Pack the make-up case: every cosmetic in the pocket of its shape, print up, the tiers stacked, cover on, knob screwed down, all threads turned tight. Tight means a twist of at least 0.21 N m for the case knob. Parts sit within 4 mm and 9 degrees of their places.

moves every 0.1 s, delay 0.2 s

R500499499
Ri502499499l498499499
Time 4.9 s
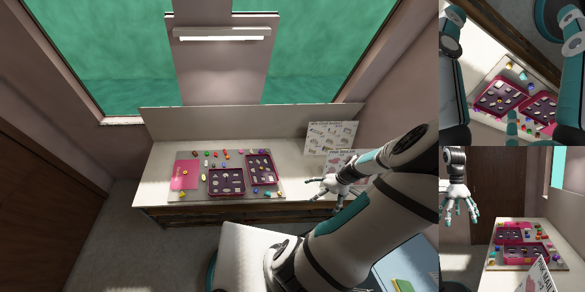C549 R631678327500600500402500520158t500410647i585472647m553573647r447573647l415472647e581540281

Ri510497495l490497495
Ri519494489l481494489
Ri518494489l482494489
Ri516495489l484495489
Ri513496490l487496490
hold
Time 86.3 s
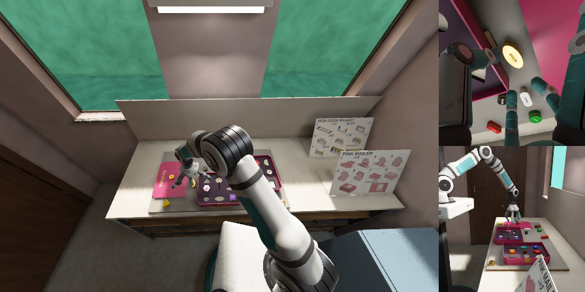C549 R455699361500600500474500597059t500463646i609464633m522530646r478530647l388464629e502565306

hold
Ri504499497
R501500499i502499498
R501506499
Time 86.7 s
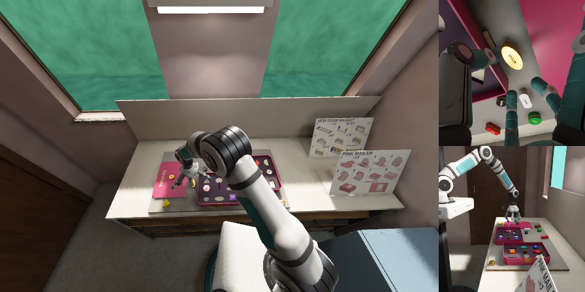C549 R455701361500600500474500596059t500463646i611464631m522530646r478530647l388464629e502565306

R501513499500501500500
R501519499i501500499
R501522499500501500500
R501521499
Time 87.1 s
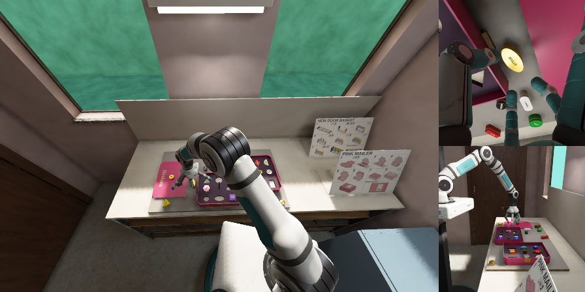C549 R455705361500600500475500597059t500463646i611464631m522530646r478530647l388464629e500569308

R501518499
R501513499
R501508499
R501503499
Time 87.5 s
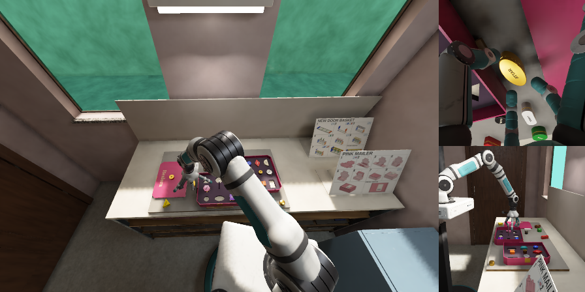C549 R455714361500600500475500597059t500463646i611464631m522530646r478530647l388464629e498574311

hold
hold
R500499499t500501500m499499500r502498499
R500500499t500504500m498497500r504495499
hold
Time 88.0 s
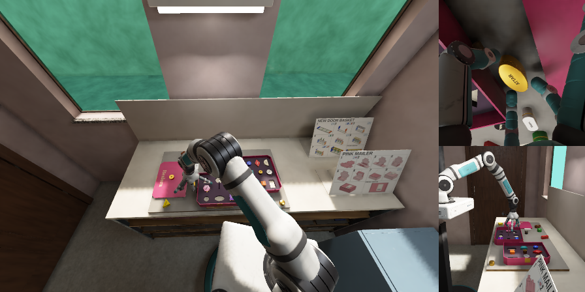C549 R455716361500600500475500597059t500463646i611464631m522530646r478530647l388464629e498575311

Rt500504500m498497500r503496500
Rt500504500m498497500r502497500
Rt500504500m498497500r502497500
Rt500504500m498497500r503497500
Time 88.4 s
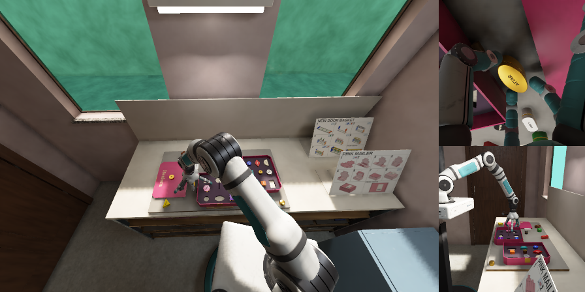C549 R455716361500600500475500597050t500467646i611464631m520527646r481526646l388464629e498575311

R501497499t500499500m497497500r501499500
R501487499t500502499i501500499m499499499r501499499l500500501
R502476498500499500500t500503499i499500501m499499499r501498499l503501503
R507468496500495500500t500505499i498501502l505502505
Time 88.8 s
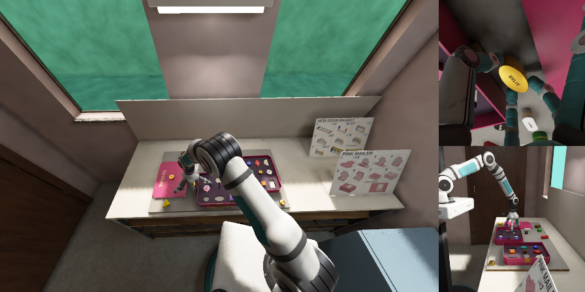C549 R455716361500600500475500597046t500469647i611464631m519525647r482524647l388464629e498575311

R514467492500489500500t500504499m499498499l504501504
R526478486500478500500t500503499i498500501r502498499
R538492479500467500500t500502499i498500501m498498499
R545498476500461500500l501500500
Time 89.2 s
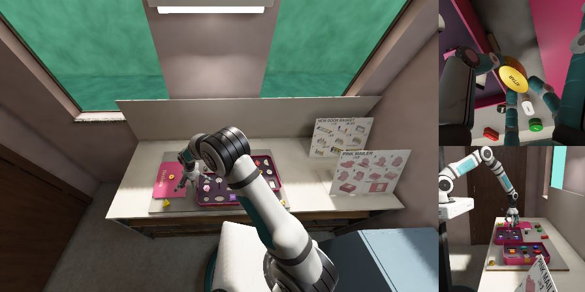C549 R459703359500600500463500593045t500470647i609465633m519526646r482524647l392465634e504562306

R548499474500459500500i496501503
R549499473500458499500
R548499474500458499500
R544500476500461500500
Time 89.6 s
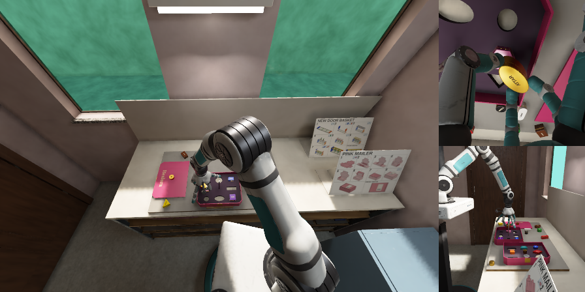C549 R479702348499600500417499556045t500470646i606465635m519525646r482524646l396466637e513553302

R538500479500467500500
R526500485500478499500
R513500492500488499500
R505500496500495499500
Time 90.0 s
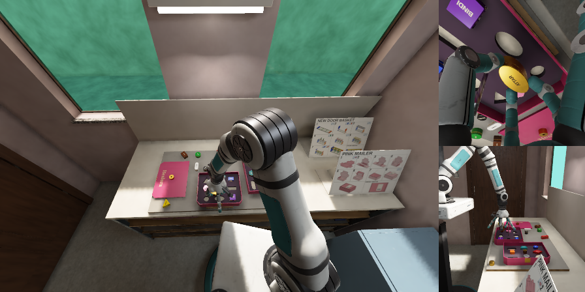C549 R497702339499600500400499505045t500470646i604466637m519525646r482524646l397466638e520548300

R502499499
hold
hold
R501504499
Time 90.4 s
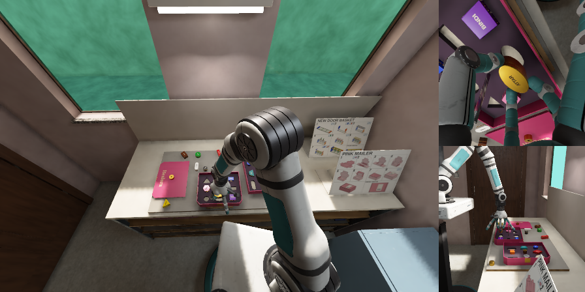C549 R499703337500600500400500497045t500470646i604466637m519525646r482524646l397466638e521547300

R502509499500501500500
R502512500500502500500
R501513500
R501513499
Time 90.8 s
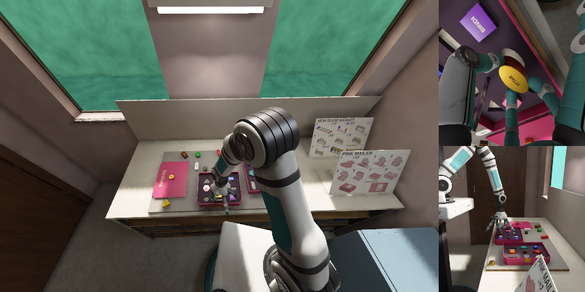C549 R499706338500600500400500499045t500470646i604466637m519525646r482524646l397466638e520550302

R501512499
R501510499
R501507499
R501505499
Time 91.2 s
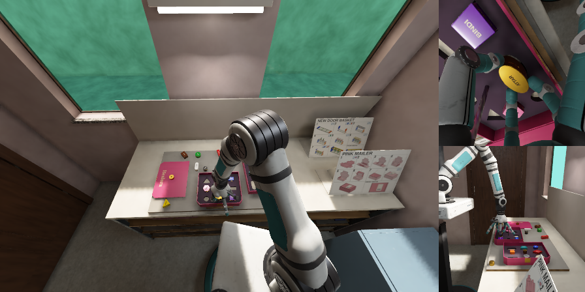C549 R499712338500600500400500499045t500470646i604466637m519525646r482524646l397466638e518553305

R500503499
hold
hold
R501499499
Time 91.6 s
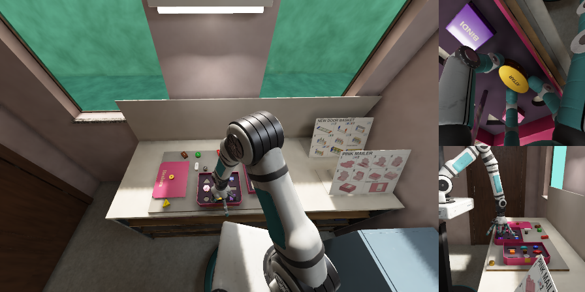C549 R499714338500600500400500499045t500470646i604466637m519525646r482524646l397466638e517555307

hold
Rm498499499r502499499l496499497
Rt500501500m499500500r501500500l499500499
R501500499t500499500m500501500r500501500l500499500
Rm501501500r499501500l501500501
Rt500499500
Rt500498500m501501500r499501500l499500499
R501497499
R501487499i502499498r499501500l497499498
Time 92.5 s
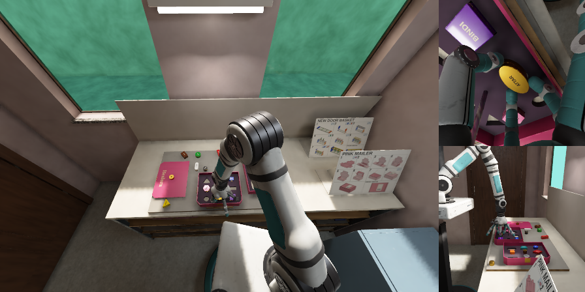C549 R499714338500600500400500499048t500469647i604466637m520527646r481525647l398466638e517556307

R500474500t500499500i505499496l493498495
R498460504i507498494l492498493
R495452510i507498495r500501500l493498494
R487453526500501500500l496499497
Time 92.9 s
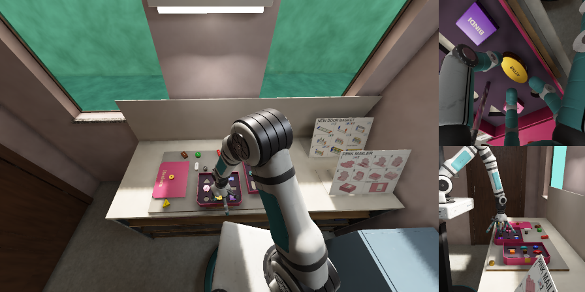C549 R499704338500600500400500499050t500467647i607465634m520527646r481526647l393465634e521548301

R479461542500502500500i503499498
R474478553499503500500i501500499l497499497
R471494558499503500500
R470504560500503500500
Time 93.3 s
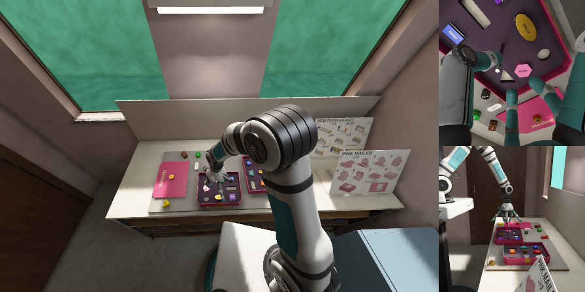C549 R490687356500600500400500502051t500467647i613463629m520527646r481527647l389464631e522546299

R471510558i503499497
R474522554501502501500i503499498
R477531547501503501500
R485526532
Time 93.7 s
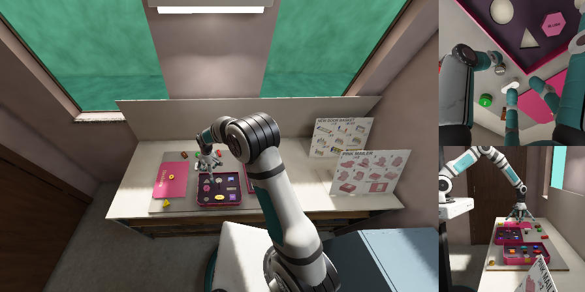C549 R479691379501600499400501505051t500467647i610464632m520527646r481527647l388463629e517558310

R493515516
R498506505i501500499
hold
hold
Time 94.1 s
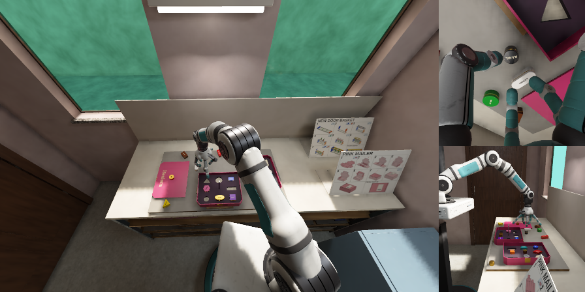C549 R473701391500600499400500507051t500467647i612464630m520527646r481527647l388463629e512575320

R500501499t500502500m499499500r501498500
R500504500t500505500m497497500r503496500
R500509500
R501513499t500504500m497496500r503496500
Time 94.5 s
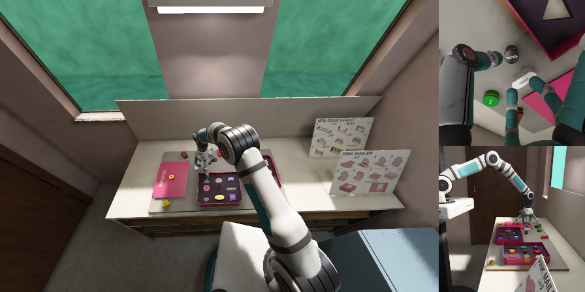C549 R473702391500600500400500507048t500469647i613464629m519526646r481526647l388463629e511576321

R501517499m500499500r501499500
R501520499t500503499i497501503m499498499r501498499l503501503
R501519499t500501500i500499500m499498500r500499500l499500500
R501517499i501500500
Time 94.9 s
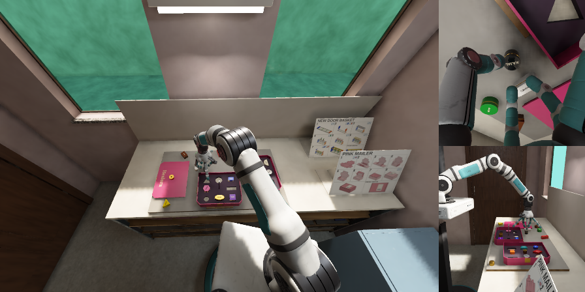C549 R473709391500600499400500507041t500472647i613464629m517524646r484523647l388463629e511580322

R500512499
R501507498t500499500
R501502499
R501500499i501499499
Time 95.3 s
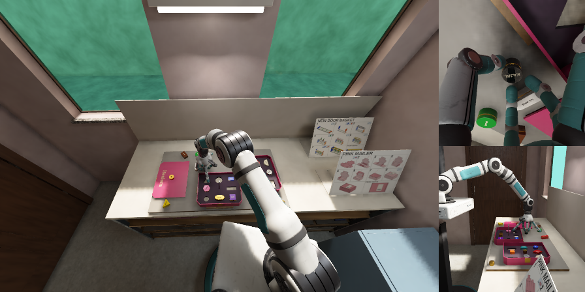C549 R473716391500600499400500507038t500473647i612464630m516522646r484522647l388464630e510585324

hold
hold
Rt500503500m498498500r502497500
R501500499t500505500m497496500r503496500
Rr503496500
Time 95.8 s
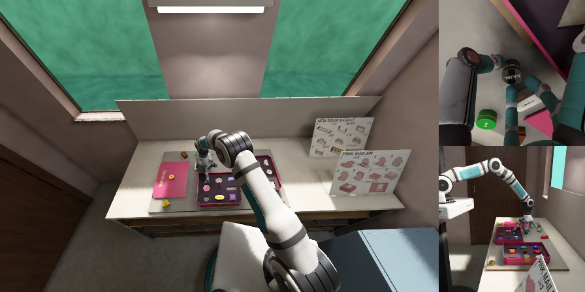C549 R473717391500600500400500507039t500473646i613463629m516522646r484522647l388464630e509586324

Rt500505500m497496500r503496500
Rt500505500m497496500r503496500
Rt500505500m497496500r503496500
Rt500499500m500500499r504496500
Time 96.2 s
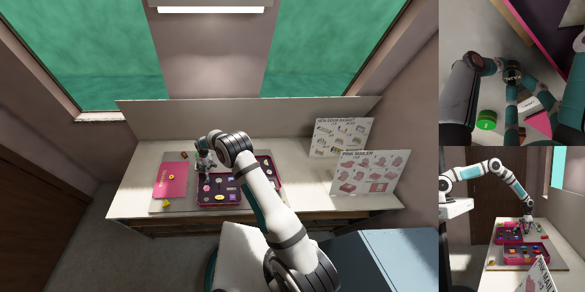C549 R473717391500600500400500507027t500479647i613463629m513518647r487517647l388464630e509586324

R500497498t500503499m498498499r502498499
R500487497t500504498i498501502m498497498r502498498l501500501
R501475494i497501503r501499498l503501502
R503467481i496501504r501498498l503501503
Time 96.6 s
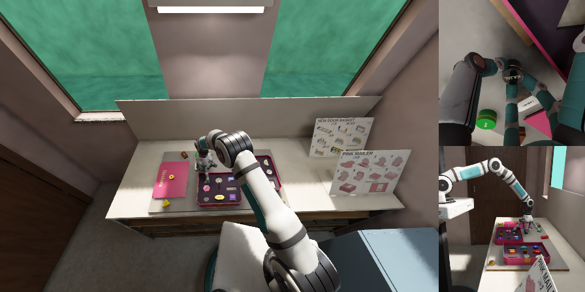C549 R473715391500600500400500507025t500479647i613463629m513517647r489516647l388464630e510584323

R504467464
R505478448i497501502l504501503
R506492437l502501502
R507499433i498501501m499497499
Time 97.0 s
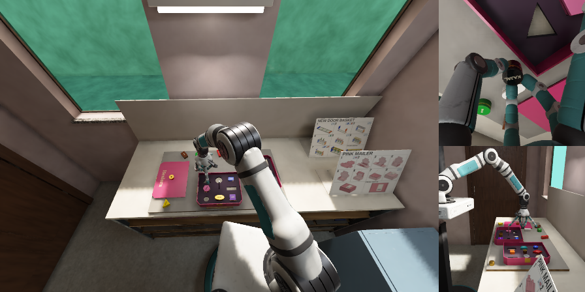C549 R474703377500600500400500507025t500479647i608464633m512517647r488516647l391465633e511567314

R507499433500500500500i496501503l501501501
R507499437l500500499
R507500444
R505501462i499501501l501500500
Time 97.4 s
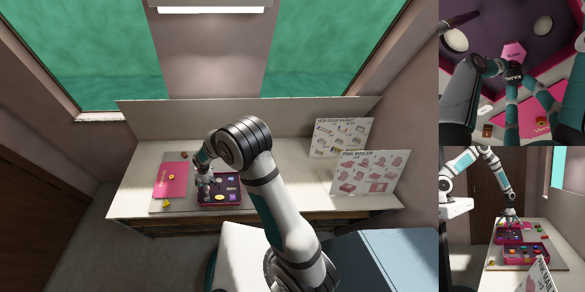C549 R476703351500600501400500507025t500479647i605465635m513517647r488516647l393466635e511557305

R503501480l503501502
R501500492
hold
hold
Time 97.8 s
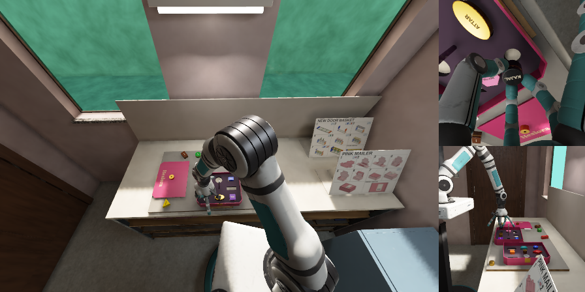C549 R478703337500600501400500507025t500479647i604466637m513517647r488516647l396466636e510552298

hold
R502503500
R502508500
R501512499
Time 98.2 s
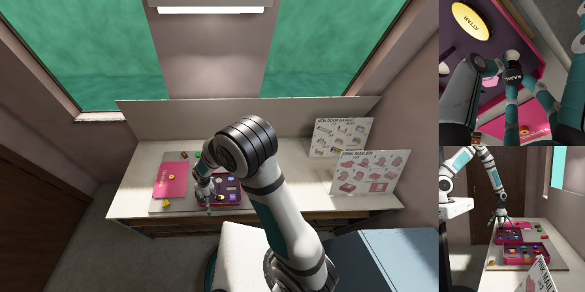C549 R478703337500600500400500507025t500479647i604467637m513517647r488516647l396467636e510552298

R501513499
R501513500
R501511500
R501510499
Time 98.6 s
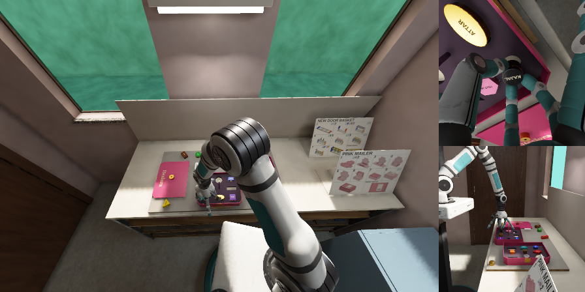C549 R478710337500600500400500507025t500479647i604467637m513517647r488516647l397467636e508556302

R500507499
R500505499t500504498r501499500
R501503499
hold
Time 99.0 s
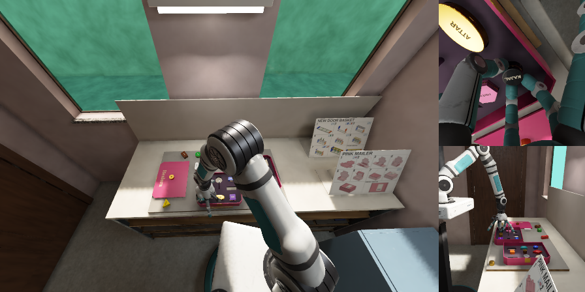C549 R478713337500600500400500507025t500479647i604467637m513517647r488516647l397467636e506558303

hold
hold
Rt500502499m499498499r500499499
R500500499t500499500m500499500r500500499
Rm500501500r500501500
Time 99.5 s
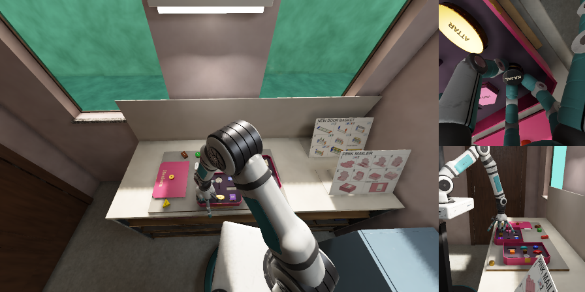C549 R478714337500600500400500507026t500480647i604467637m513517647r488517647l397467636e506559304

Rt500499500m501501500r499501500
hold
R501497499t500499500m501502500r499502500
R501489499t500495500i501500500m503504500r497505500l499500500
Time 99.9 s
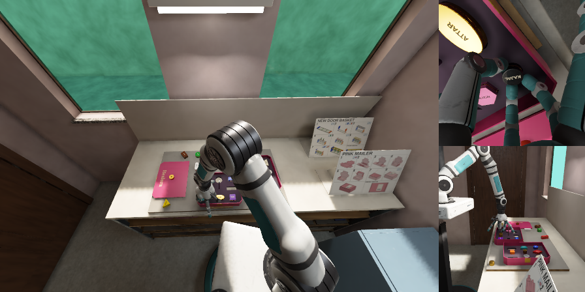C549 R478714337500600500400500507028t500478647i604467637m513518647r488517647l397467636e506559304

R501478499500501500500t500494500i505498496m503504500r496506500l495498497
R501465498500504500500i506498495l493498495
R501456498500508500500r498502500l494498495
R501456496500518500500i505498495l496499496
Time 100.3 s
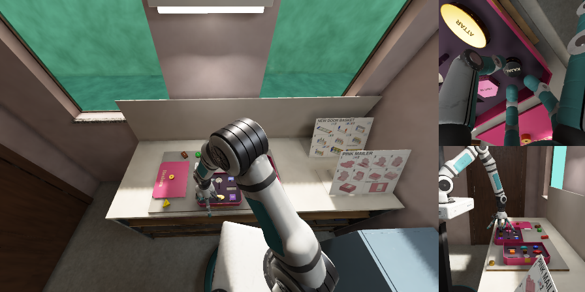C549 R478705337500600500401500510039t500472647i607466635m516522647r484522647l392465634e510553299

R500463495500528500500i506498495l497499497
R500478494500534500500
R500492494499537500500
R500504494499538500500l496499496
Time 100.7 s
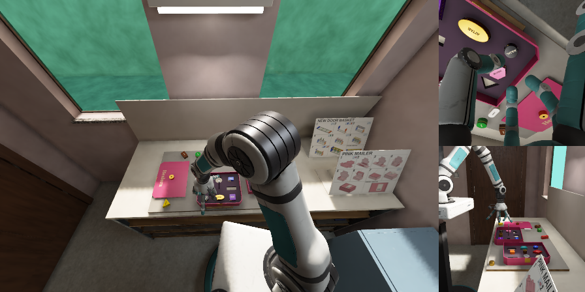C549 R478691336500600501409499541040t500472647i608465633m516523647r484523647l390465632e515545292

R500511494500538500500i503499497l497499497
R500520493500535500500
R501526494500529500500
R501521497500519500500
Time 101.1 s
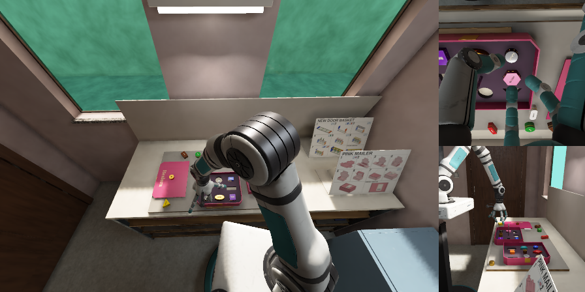C549 R478693333500600500446500584040t500472647i611464631m516523647r484523647l389464631e515545291

R501511498500510500500
R501504498500504501500
hold
hold
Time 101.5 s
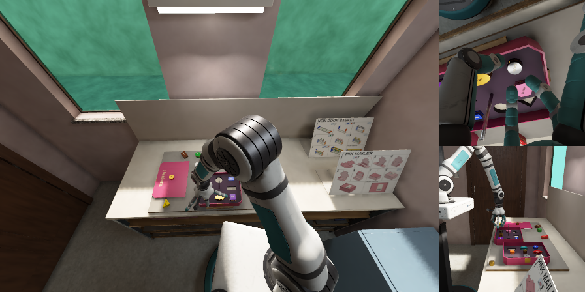C549 R478702332500600500469500595040t500472647i611464631m516523647r484523647l389464631e511549295

hold
B499502500
B498508500
B497516500
B495525500
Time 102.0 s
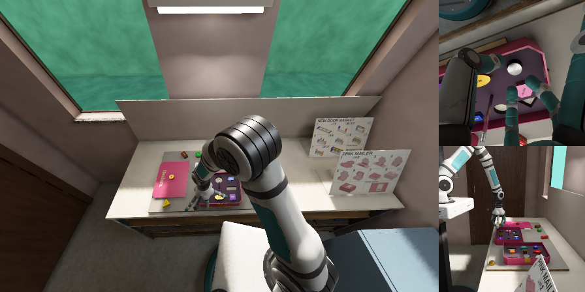C549 R478702332500600500469500595040t500472647i611464631m516523647r484523647l389464631e510549295

B493533500
B492539501
R500499499 B491543501
B490546500
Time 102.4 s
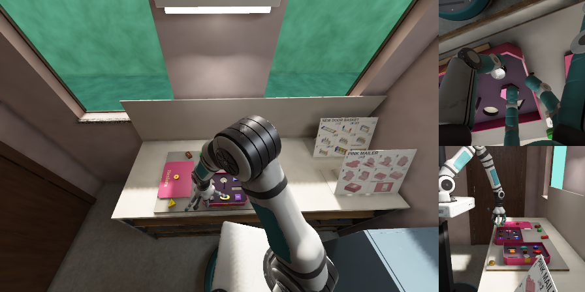C549 R477702332500600500469500595040t500472647i611464631m516523647r484523647l389464631e509550295

B490548500
B490548501
B490547501
B490545500
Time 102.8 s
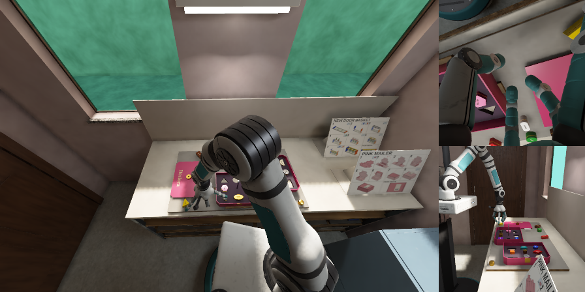C549 R478702332500600500469500595040t500472647i611464631m516523647r484523647l389464631e508549295

B491541500
B493535501
B494528501
B496521500
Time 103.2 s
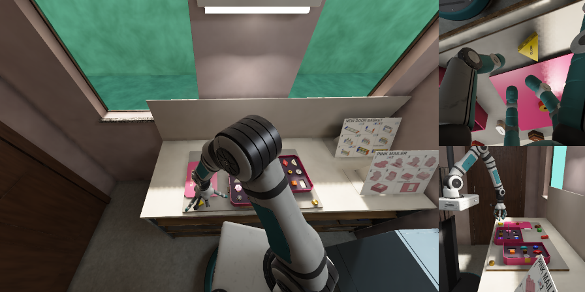C549 R478702332500600500469500595040t500472647i611464631m516523647r484523647l389464631e511549295

B498513500
hold
hold
R502500499 B500500500
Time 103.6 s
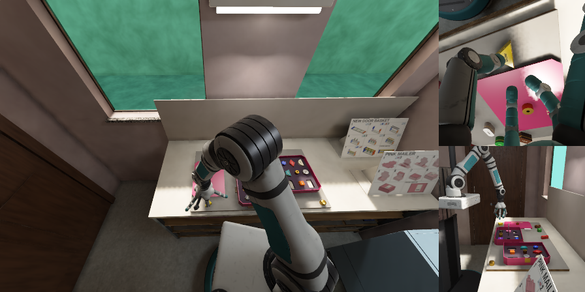C549 R479702332500600500469500595040t500472647i611464631m516523647r484523647l389464631e512549295

R502505499500502500500
R503513499500503500500
R506525499500505500500
R508533499500505500500
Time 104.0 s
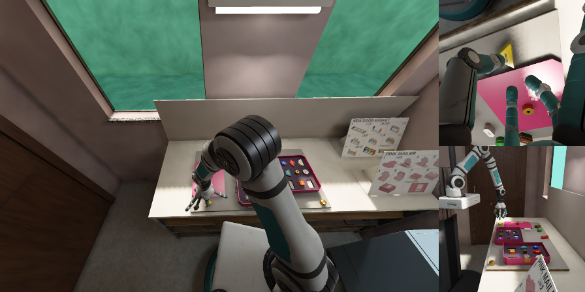C549 R478703332500600500470500595040t500472647i611464631m516523647r484523647l389464631e510550296

R506528499501503500500
R502516499
R501506498
R501501498
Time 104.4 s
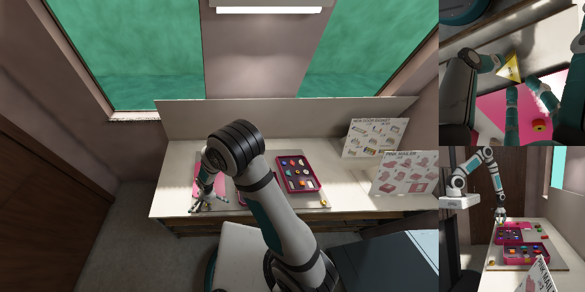C549 R481716331500600500476500597040t500472647i611464631m516523647r484523647l389464631e505559303

hold
hold
Rt500504500m497496500r502497500l498499498
R500500499t500506500m496495500r503495500
Rm496495500
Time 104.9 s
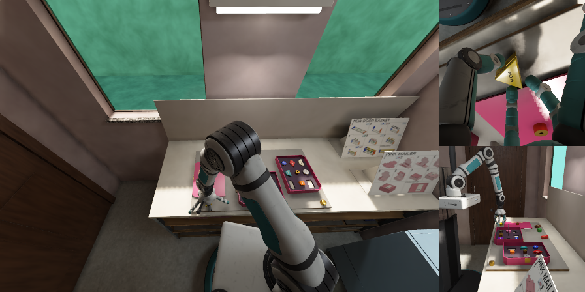C549 R481717331500600500476500597040t500472647i611464631m516523647r484523647l389464631e505559303

Rt500506499m496494499r503495499
R501499500t500506499m496494499r504495499
Rt500501499r501499499
Rt500503498i501500499m498497498r502498498l501500500
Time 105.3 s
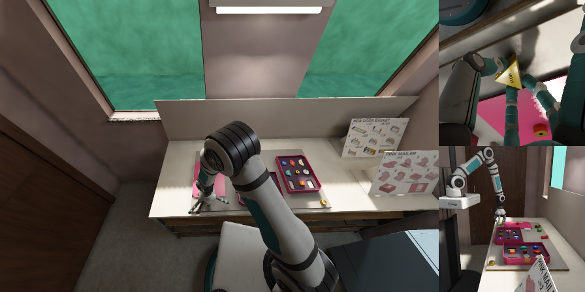C549 R481717331500600500476500597028t500478647i611464631m512517647r486518647l388464630e505559303

R501497499i499500501l502501502
R502488499t500504498i498501502m498499498r502498499l503501503
R504477501500497500500
R513468507500489500500i498501501m498498499l501500501
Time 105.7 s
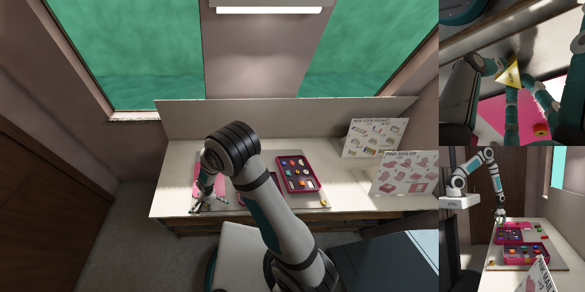C549 R481717331500600500476500597027t500478647i611464631m512516647r486518646l390464632e505559303

R523466513500481500500
R533479519500472500500
R540493524500466500500t500503499i496501503
R543499525500463500500
